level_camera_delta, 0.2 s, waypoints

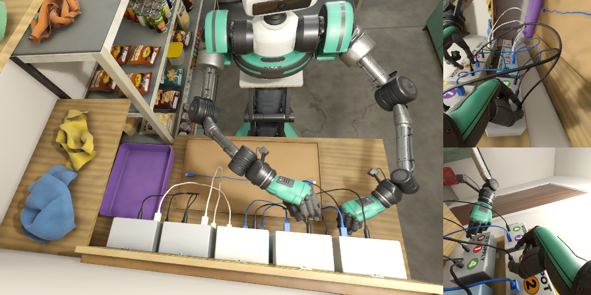R 132 653 87, 30 65 -70, 88 -47 -5, 16, tips 15 25 125, 15 69 125, 7 43 74, -10 40 66, -22 39 60. L 280 826 67, -20 70 -69, 97 22 -5, 0, tips 13 -35 124, 16 -58 126, 6 -44 67, -10 -42 59, -22 -40 54. Base. Camera 1034, -13 90 41, 99 14 0

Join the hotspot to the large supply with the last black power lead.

R500500500500500500501t500500500i500500500m500500499r500500500l501500499 L500500498499497500499t502492498i501508497m500500499r500500499l500499499 B500500500
